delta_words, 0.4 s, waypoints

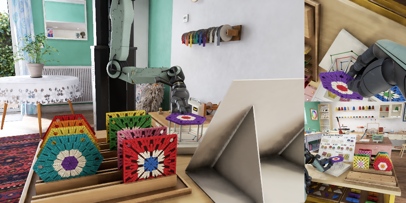R 118 213 798, 9 1 -100, 3 100 1, 1, tips 19 46 149, 31 65 150, 8 67 150, -13 52 67. Camera 304, 0 20 98, 100 -2 0

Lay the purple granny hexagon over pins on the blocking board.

R right 1 away 6 close 1t502513496i498493497m500494497r500500500
